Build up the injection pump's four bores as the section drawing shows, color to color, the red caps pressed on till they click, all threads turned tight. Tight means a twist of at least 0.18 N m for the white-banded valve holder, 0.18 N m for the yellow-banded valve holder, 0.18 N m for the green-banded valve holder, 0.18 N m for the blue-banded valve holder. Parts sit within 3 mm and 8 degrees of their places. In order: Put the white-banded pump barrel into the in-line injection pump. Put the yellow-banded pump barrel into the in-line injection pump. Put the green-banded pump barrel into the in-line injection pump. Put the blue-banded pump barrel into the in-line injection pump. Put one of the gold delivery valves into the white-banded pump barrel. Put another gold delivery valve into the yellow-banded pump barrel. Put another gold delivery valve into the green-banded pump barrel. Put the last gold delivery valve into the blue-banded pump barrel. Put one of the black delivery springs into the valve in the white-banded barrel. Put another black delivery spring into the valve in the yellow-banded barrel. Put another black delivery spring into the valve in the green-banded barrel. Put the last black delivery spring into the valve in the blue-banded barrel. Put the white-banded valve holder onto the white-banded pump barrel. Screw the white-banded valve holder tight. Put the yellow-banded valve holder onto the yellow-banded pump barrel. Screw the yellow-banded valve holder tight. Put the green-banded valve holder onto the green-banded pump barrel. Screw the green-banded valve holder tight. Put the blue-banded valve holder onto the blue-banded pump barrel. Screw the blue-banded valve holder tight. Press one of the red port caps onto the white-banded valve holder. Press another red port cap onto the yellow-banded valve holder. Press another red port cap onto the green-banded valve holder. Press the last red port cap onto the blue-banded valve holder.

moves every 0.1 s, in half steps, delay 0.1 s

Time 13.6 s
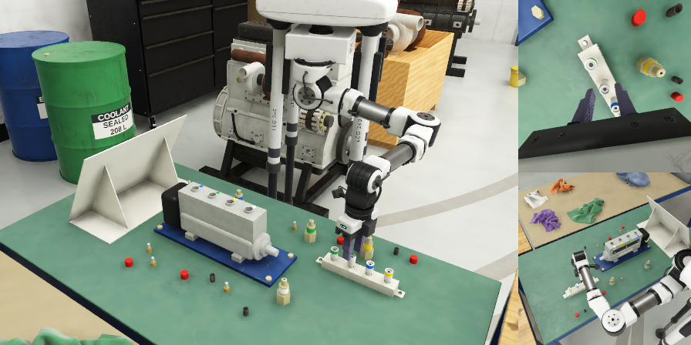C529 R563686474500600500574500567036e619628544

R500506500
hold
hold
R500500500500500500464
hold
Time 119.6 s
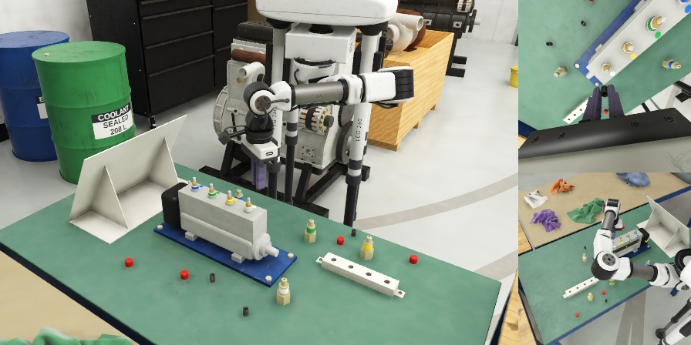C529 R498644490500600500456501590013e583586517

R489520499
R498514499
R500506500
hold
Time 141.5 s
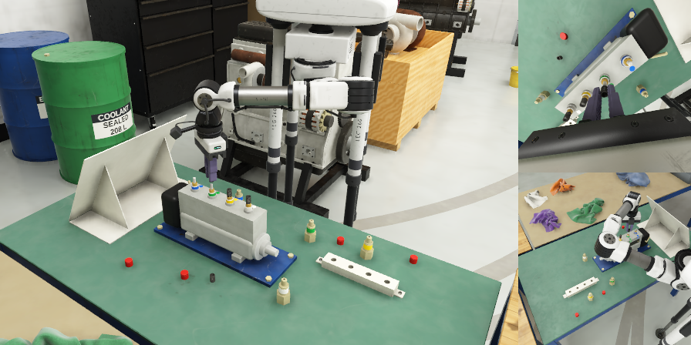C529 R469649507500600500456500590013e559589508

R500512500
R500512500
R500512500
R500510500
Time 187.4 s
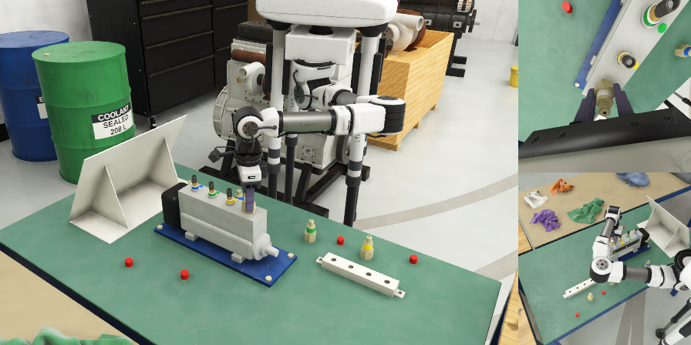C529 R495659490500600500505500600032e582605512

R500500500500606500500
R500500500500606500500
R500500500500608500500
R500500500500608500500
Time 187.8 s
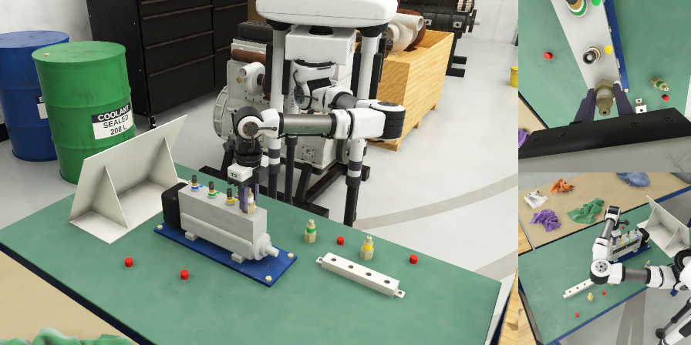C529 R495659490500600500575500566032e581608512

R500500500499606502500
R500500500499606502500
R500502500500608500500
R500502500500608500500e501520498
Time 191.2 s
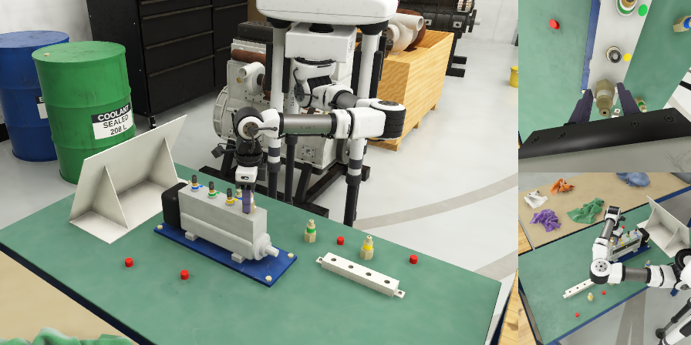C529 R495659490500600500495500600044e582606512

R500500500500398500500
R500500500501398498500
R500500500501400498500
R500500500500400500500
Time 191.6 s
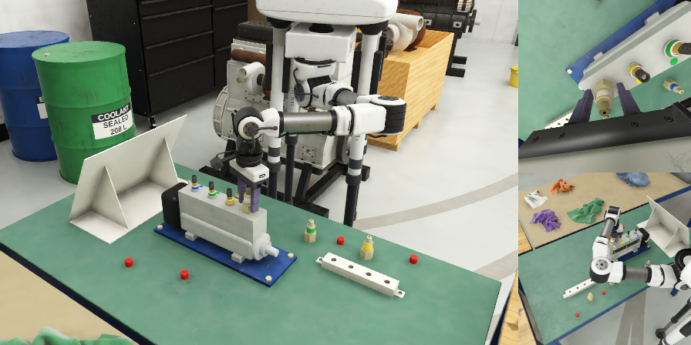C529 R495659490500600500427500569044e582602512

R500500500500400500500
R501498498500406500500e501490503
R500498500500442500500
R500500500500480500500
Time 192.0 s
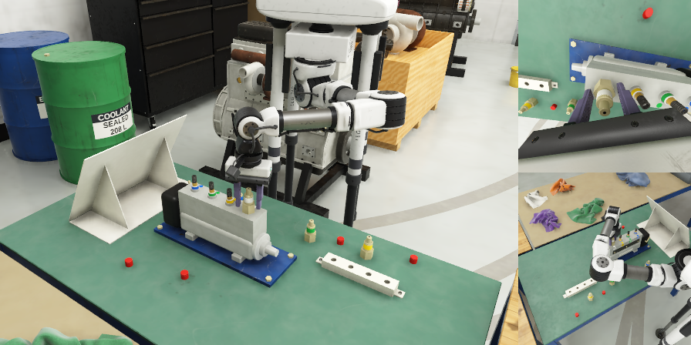C529 R495659490500600500400500506044e582600513

hold
R500500500500500500460
R500500500500500500460
R500500500500500500460
hold
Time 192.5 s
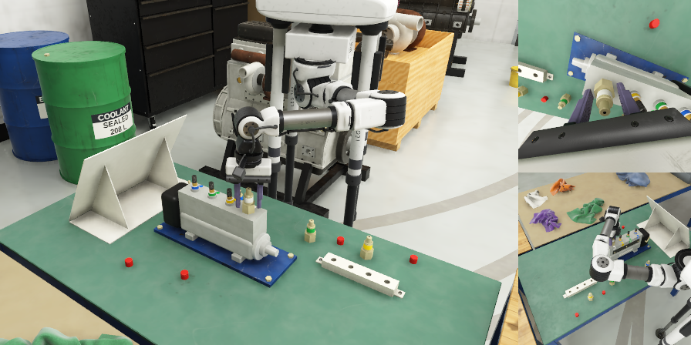C529 R495659490500600500400500502039e582600513

R500500500500500500468
hold
R500500500500508500500
R500500500500546500500
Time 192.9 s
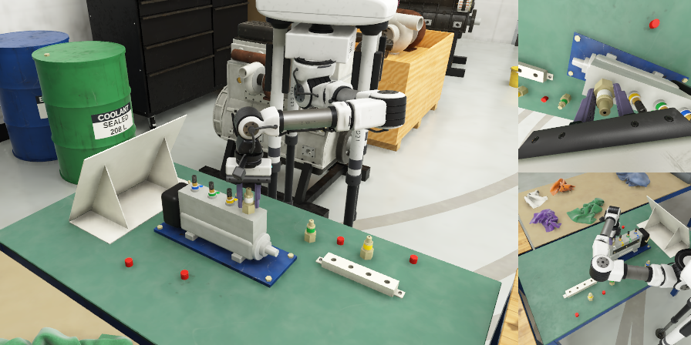C529 R495659490500600500400500503032e582600513

R500500500500586500500
R500500500500604500500
R500500500500606500500
R500500500500608500500
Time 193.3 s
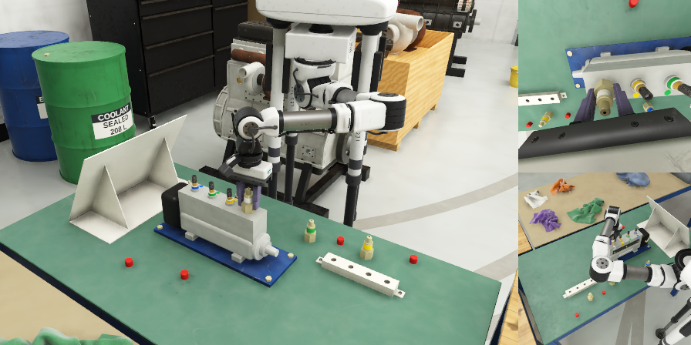C529 R495659490500600500421500561032e582603512

R500500500499608502500
R500500500499608502500e499522497
R500500500500608500500
R500500500500608500500
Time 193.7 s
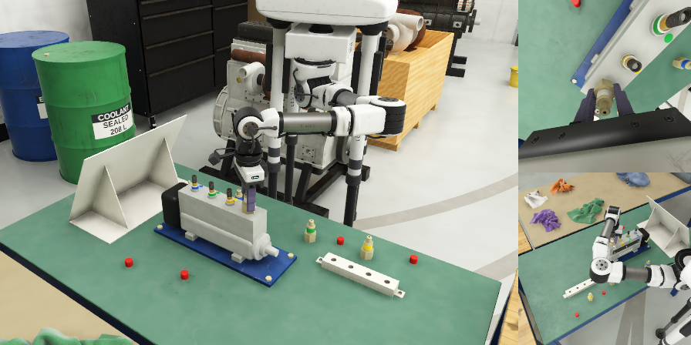C529 R495659490500600500490500600032e582606512

R500500500502608501500
R500500500502608501500
R500500500501608503500
R500502500501608503500
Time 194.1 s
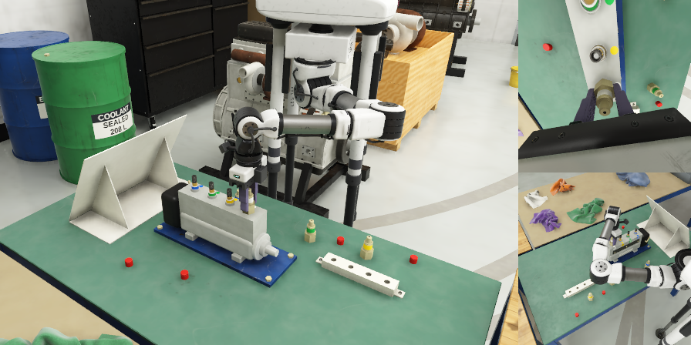C529 R495659490500600500566500575032e582608512

R500502500500608500500
R500502500500608500500
R500502500500604500500
R500502500499590502500e498512499
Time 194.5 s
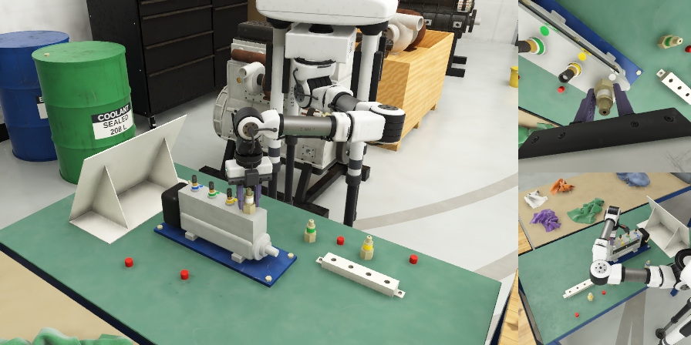C529 R495659490500600500600500504032e581610511

R500502500499572502500
R500502500500556500500
R500500500500546500500
R500500500499536502500
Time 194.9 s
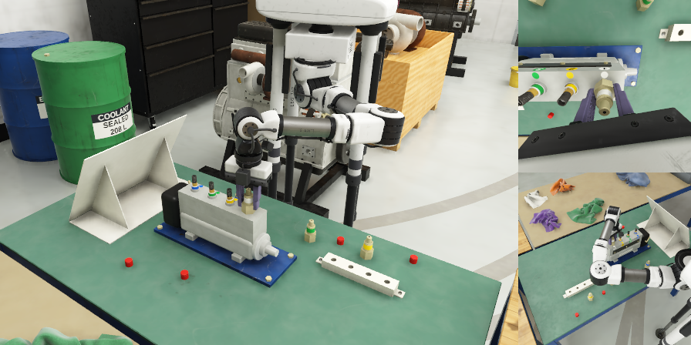C529 R495659490500600500589500455032e581611511

R500500500499530502500
R500500500500524500500
R500500500500518500500
R500500500500510500500
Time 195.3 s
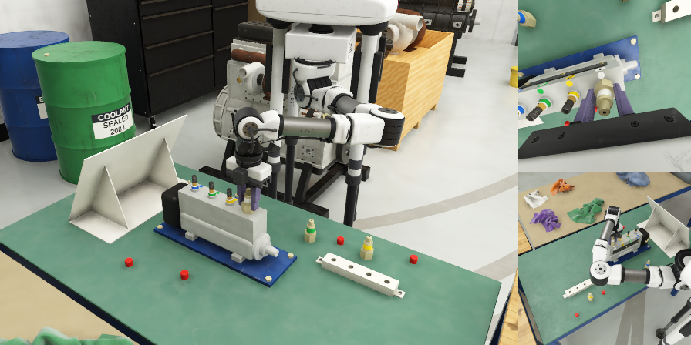C529 R495659490500600500579500438032e581611511

R500500500500506500500
R500500500500506500500
hold
R500500500500504500500
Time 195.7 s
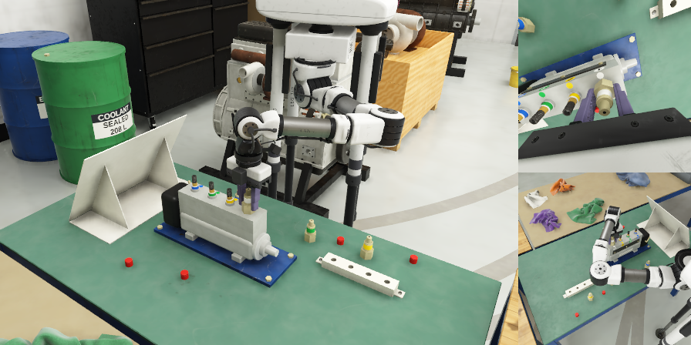C529 R495659490500600500576500435032e581611511

R500500500500506500500
hold
hold
R500500500500502500512
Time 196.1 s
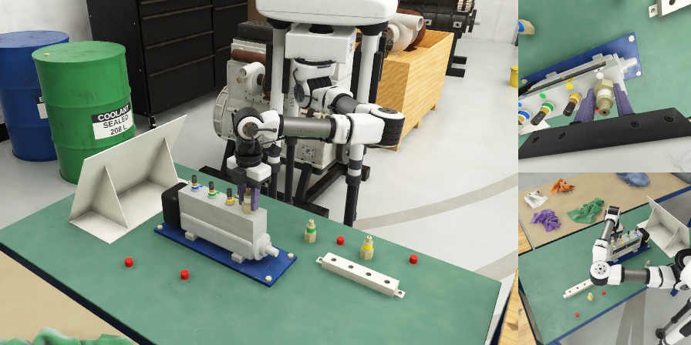C529 R495659490500600500575500434032e581611511

hold
hold
hold
hold
hold
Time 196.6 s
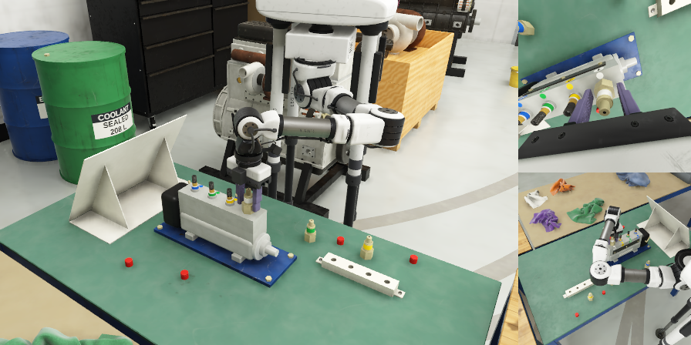C529 R495659490500600500574500433044e581611511

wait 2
R500482500
R500462500
R500434500500498500500
R504414500500492500506e503434508
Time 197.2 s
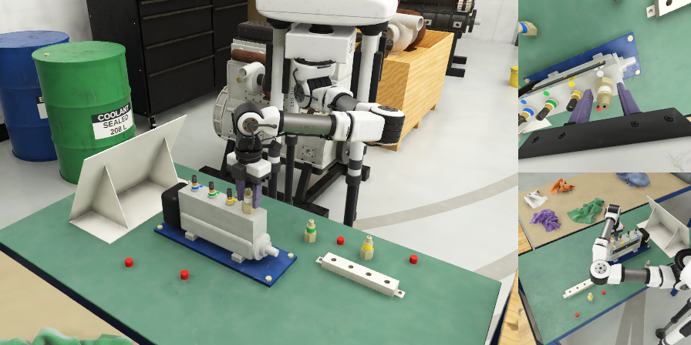C529 R495653490500600500575500433044e581607511

R526424501500476500500e522432519
R552452502500458500500e544456529
R575494499502444501500e565490536
R590526500502436501500e578508545
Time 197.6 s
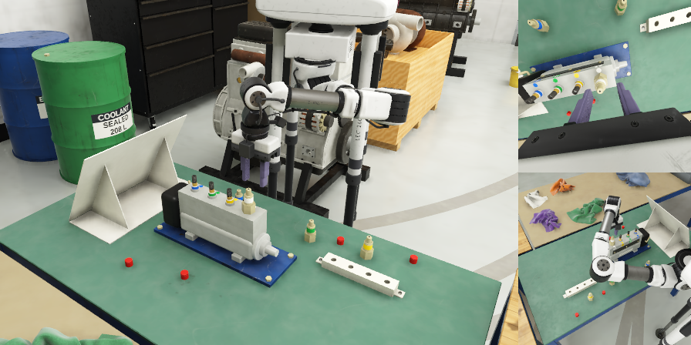C529 R503640490500600499588500452050e589598517

R596540502500428500500e581512553
R596542502501422498500e579508558
R596542502501418498500e572510559
R597542500500416500500e567510564
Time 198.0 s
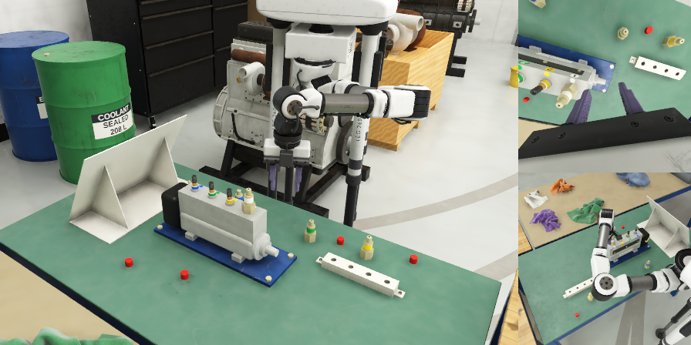C529 R524648491500600500600500506050e606600530

R597544500500414500500e564512567
R596542502503414499500
R596540502500414500500
R596542502500416500500
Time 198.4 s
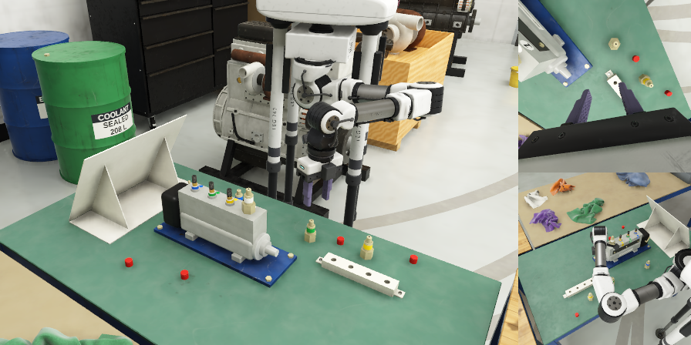C529 R545658491500600500576500566050e619603545

R597542500500422500500
R597542500501428498500
R594542501501434498500
R589542503500442500500
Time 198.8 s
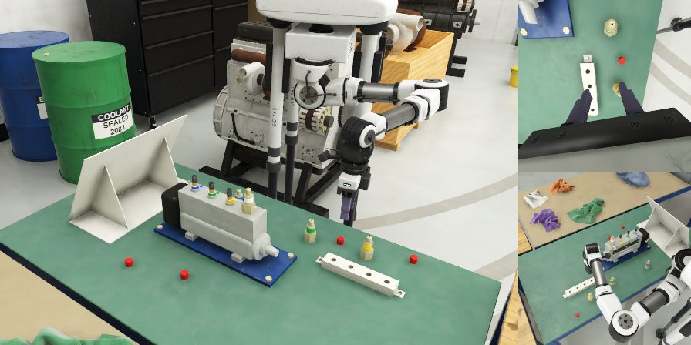C529 R566667492500600500527500596050e627606559

R565546501500458500500
R539548501500472500500
R516540499501486498500
R504528500
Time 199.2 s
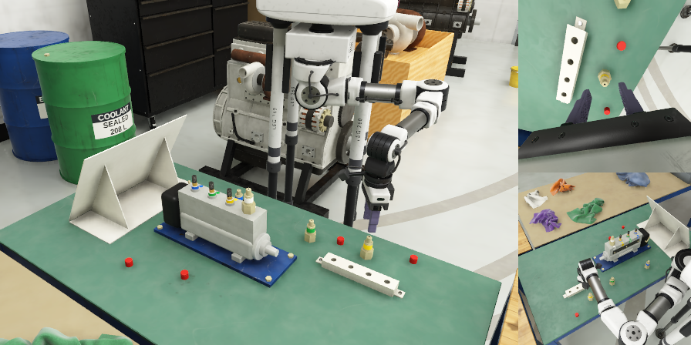C529 R578677493499600500498500600050e630610565

R500516500
hold
R498502499
hold
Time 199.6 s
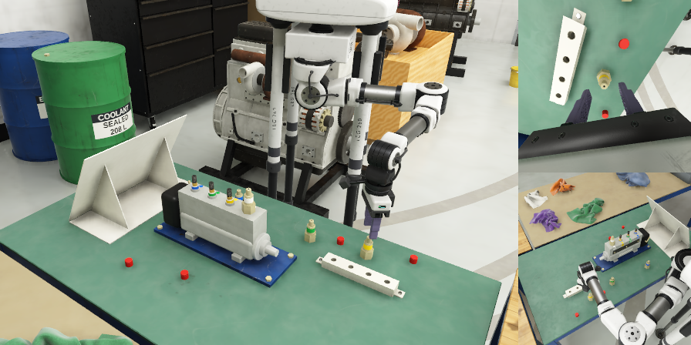C529 R578680492500600501498499600050e630611564

R500500500
hold
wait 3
R500514500500498500500
R500532500
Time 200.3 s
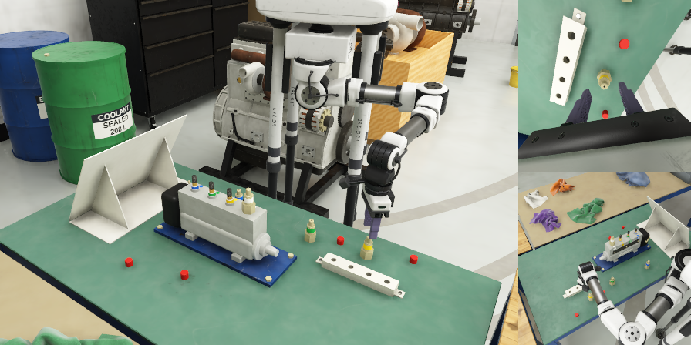C529 R578680492500600500498500600050e630612564

R498550499499496502500
R498558499500494500500
R500556500e500536500
R500548500498500499500
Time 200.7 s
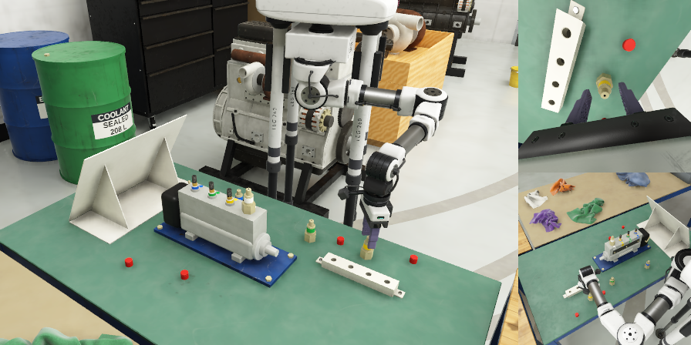C529 R578691492500600500494500600050e629618563

R499534502
R500522500
R500512500
hold
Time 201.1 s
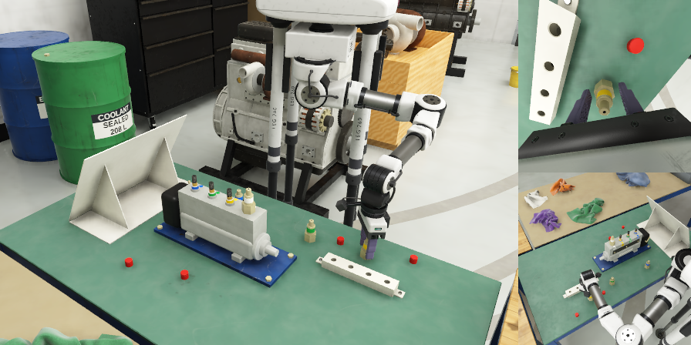C529 R578698492500600500495500600050e629621563

R500500500
R500500500500500500460
R500500500500500500460
R500500500500500500460
hold
R500500500500500500460
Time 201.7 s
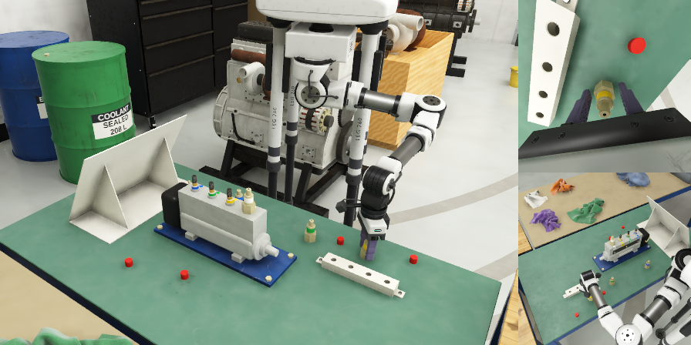C529 R578698492500600500495500600040e629621563

R500500500500500500467
hold
hold
R500482500500496500500
R497460501500492500500
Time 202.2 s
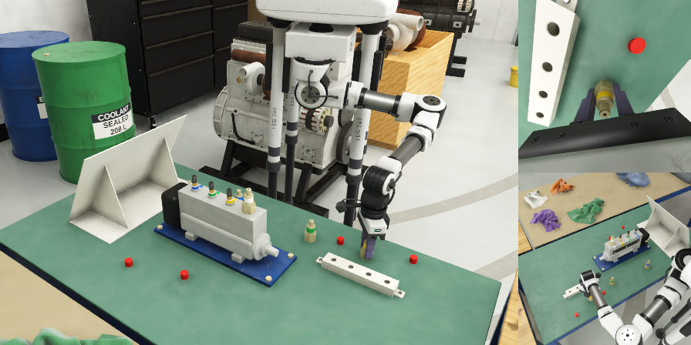C529 R578698492500600500494500600032e629621563

R484434501500480500500
R466418502500464500500
R441422504502452501500
R421436505502446501500
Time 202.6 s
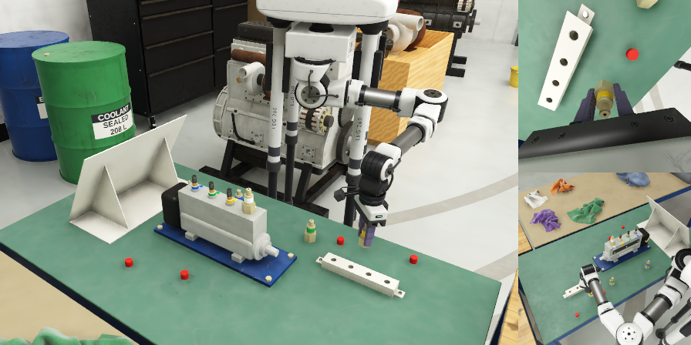C529 R573683493500600499474501597032e628613560

R409444506500440500500
R408446508500434500500
R409448506500428500500
R409448506502424501500
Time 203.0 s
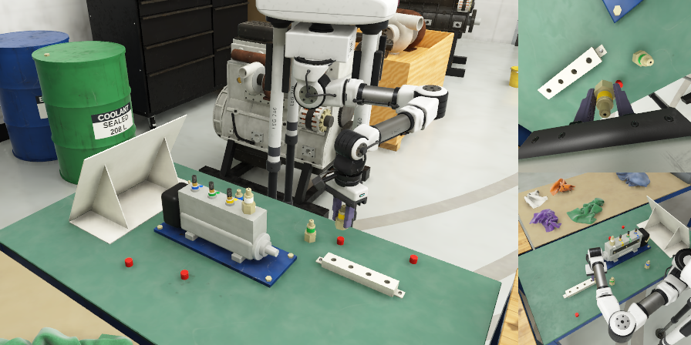C529 R553671494501600500433501574032e622607548

R407448506501422503500
R406448507499422502500
R408446508500420500500
R409446506500418500500
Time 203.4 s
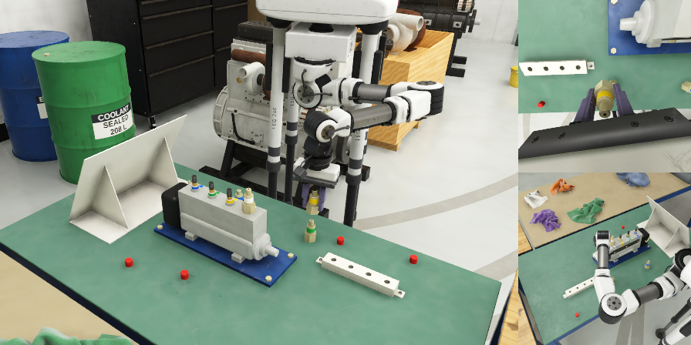C529 R533660495500600500403500525032e611598535

R409448506502420501500
R408448508502422501500
R408448508500424500500
R409446506500426500500e423458462
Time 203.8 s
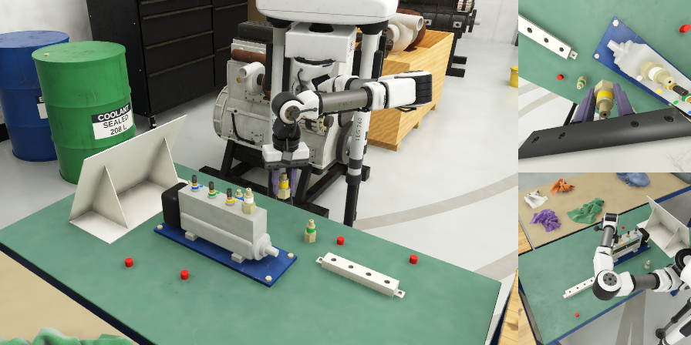C529 R513649496500600500406500466032e595586525

R409446506500430500500e422482460
R407450506500434500500e420484463
R406464507500442500500e416492463
R411484507500448500500e420508463
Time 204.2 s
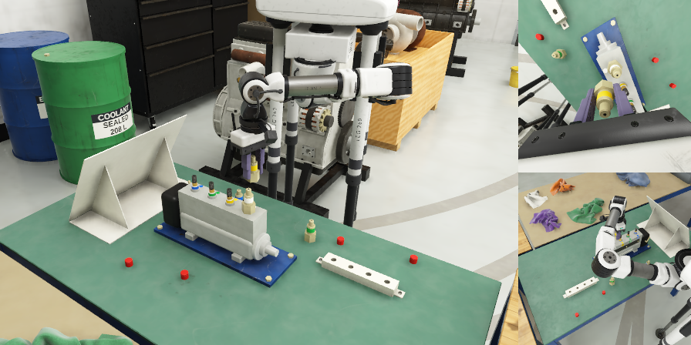C529 R493637497500600500435500424032e578582516

R438516506500460500500
R468542503500472500500
R488542501499484502500
R498528499499492502500
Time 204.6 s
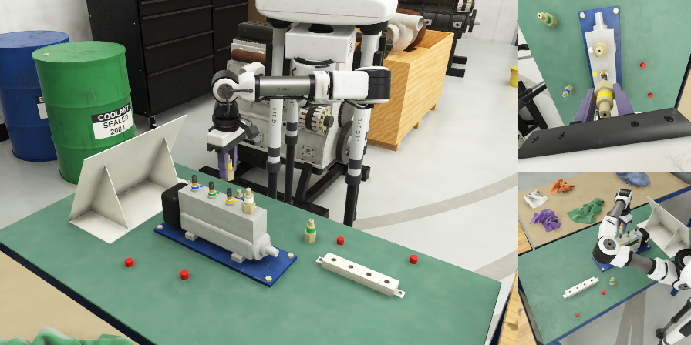C529 R481642498500600500457500410032e569585512

R500516500
hold
R500502500
hold
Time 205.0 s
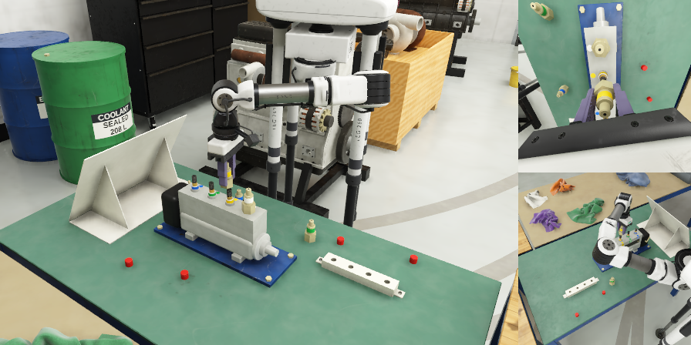C529 R481645498500600500459500409032e570586512

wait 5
R503500499
R507502499
R509504500
R509506500
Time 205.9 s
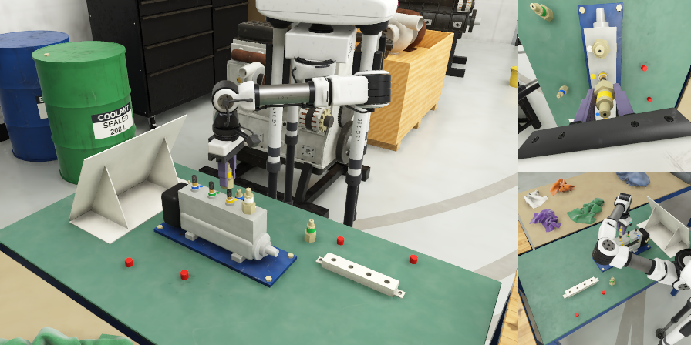C529 R482646498500600500459500409032e571586512

R505508498
R501508498
R500510500
R500510500
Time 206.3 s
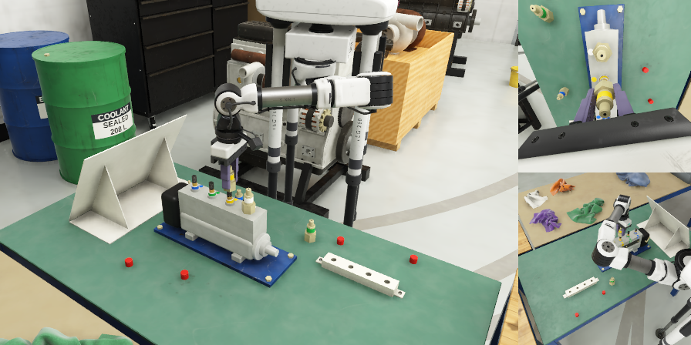C529 R483648498500600500459500409032e571587512

R500510500
R500510500
R502510501
R500510500
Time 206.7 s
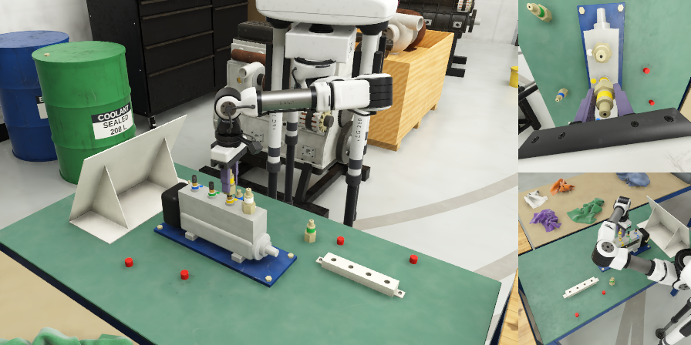C529 R483651498500600500459500409032e571588511

R500510500
R500510500
R500510500
R499510502501504498500
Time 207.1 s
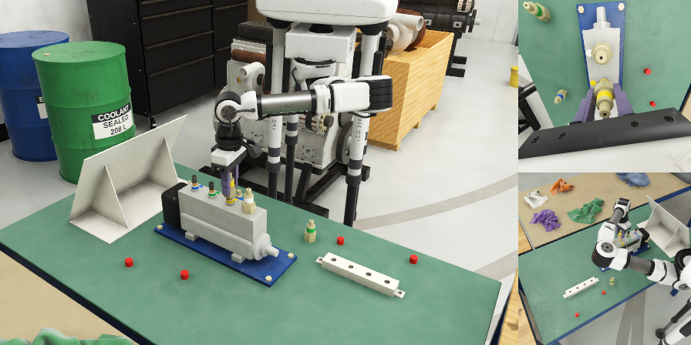C529 R483653498500600500459500409032e571589511

R499506502501512498500
R500504500500512500500
R501502498499498502500
R502502501500488500500
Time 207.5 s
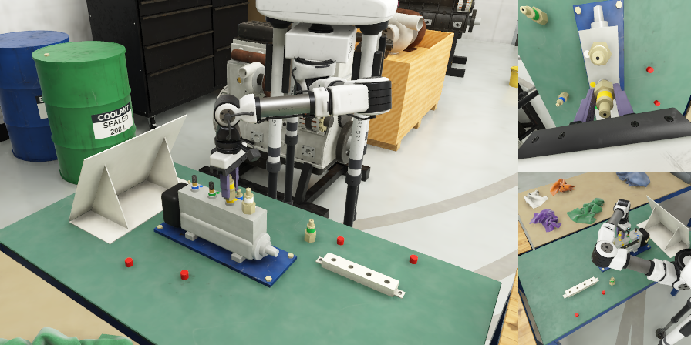C529 R483655498500600500454500411032e571590511

R502506501500490500500
R501510503
R502510501
R500510500
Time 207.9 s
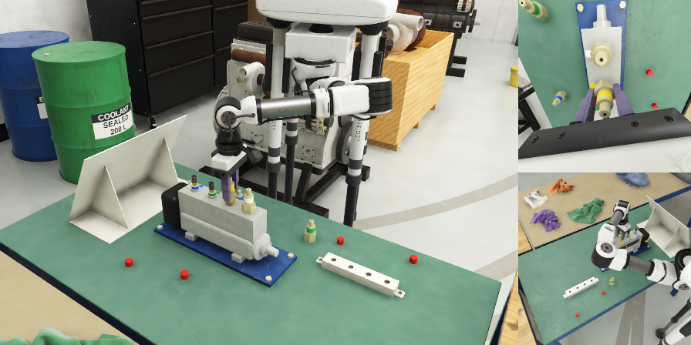C529 R483656498500600500459500409032e571591511

R500508500
R500504500
hold
hold
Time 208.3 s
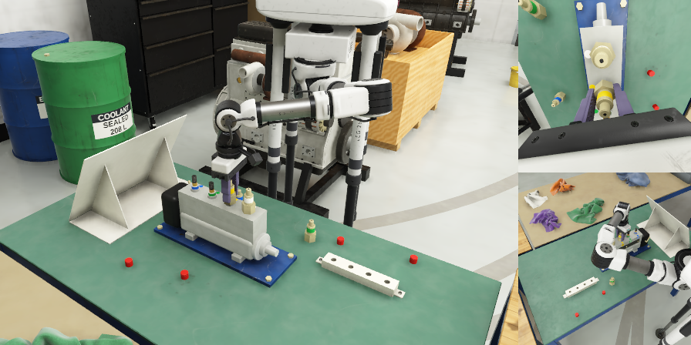C529 R483658498500600500459500409032e571591511

hold
R500500500500544500500e500516496
R500500500500590500500
R500500500500606500500
R500500500500606500500
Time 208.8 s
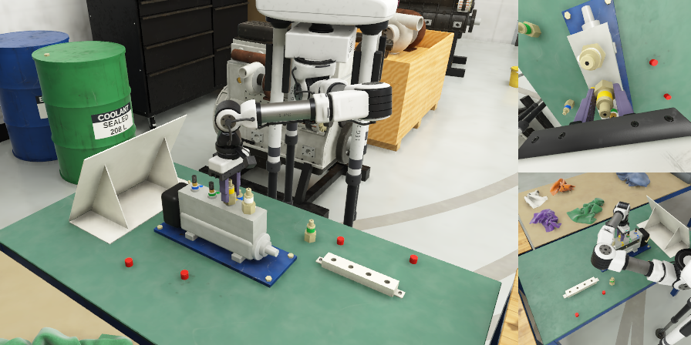C529 R483658498500600500425500434032e571595510

R500500500500606500500
R499500502500606500500
R499500502500608500500e500524496
R499500502500608500500
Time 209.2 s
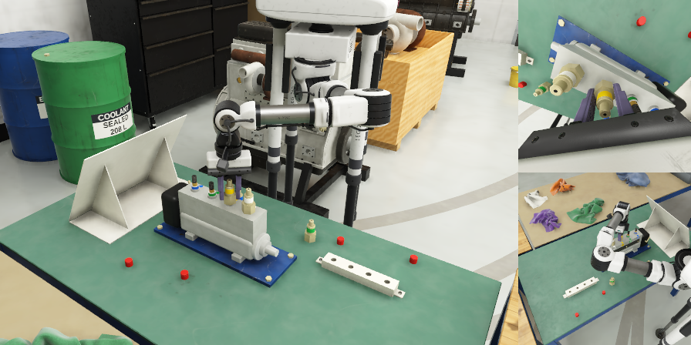C529 R482658498500600500400500508032e571599509

R501500503500606500500
R501500503499606502500
R501500503502608501500
R501500503502608501500
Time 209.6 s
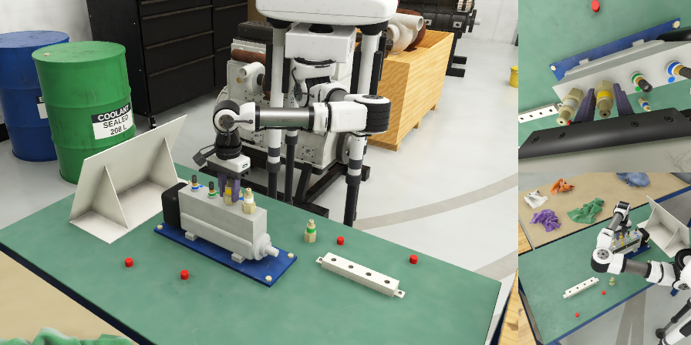C529 R482658498500600499437501577032e571603508

R501500503502606501500
R503500503500606500500e501520498
R503500503500608500500
R504500502502608501500
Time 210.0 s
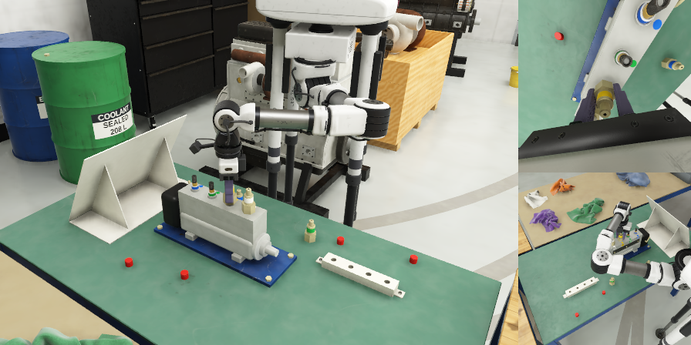C529 R482658498500600500512500599032e571606508

R504500502502606501500
R504500502500606500500
R504500502500606500500
R504500502500606500500
